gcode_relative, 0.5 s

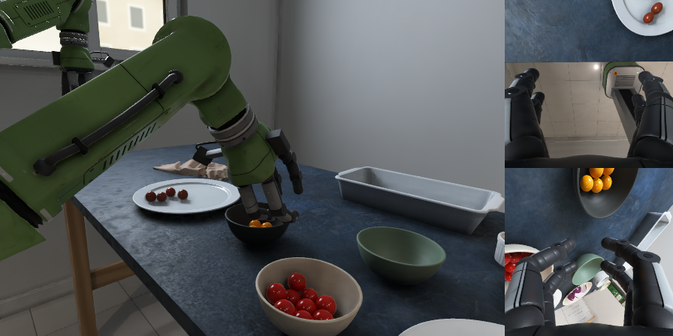R 643 -133 1023, 64 0 -77, 69 46 57, 33, tips 18 -25 146, 18 24 147, -18 25 147, -18 -24 147. L 502 447 1134, -2 -2 -100, -3 -100 2, 126, tips 18 74 147, 18 -74 147, -18 -74 147, -18 74 147. Camera 299 -437 1189, 65 72 -24, 75 -67 3

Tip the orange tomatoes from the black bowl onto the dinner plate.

T1 G91 G1 X-16.8 Y52.5 Z-20.5 A4.8 B1.5 C1.2 S33.1
